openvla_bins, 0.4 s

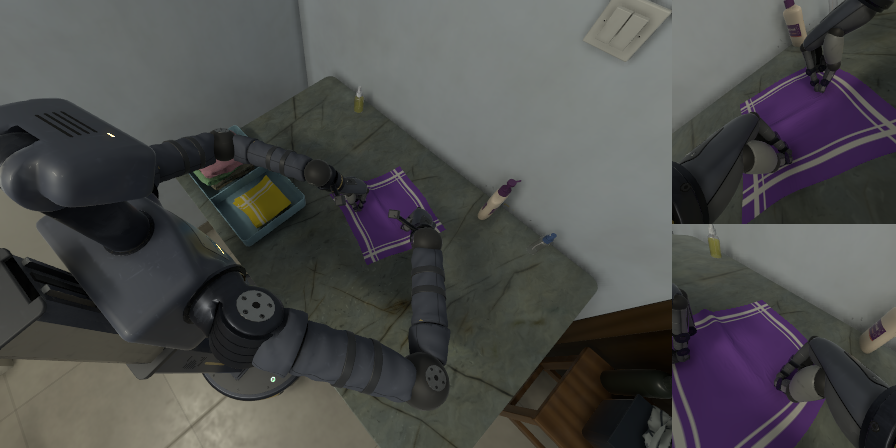R 217 4 954, -26 24 93, 56 -75 35, 0, tips 16 42 124, 17 52 126, 7 45 65, -10 42 58, -22 42 53. L 72 -52 983, 11 60 79, -90 39 -17, 0, tips 13 -43 125, 18 -52 126, 6 -45 65, -10 -42 58, -21 -41 53. Base. Camera 876, -2 -44 -90

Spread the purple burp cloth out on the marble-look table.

128 128 128 128 128 128 1 128 128 128 128 128 128 128 128 128 128 128 128 128 128 128 128 128 128 128 128 128 0 128 128 128 128 128 128 128 128 128 128 128 128 128 128 128 72 128 128
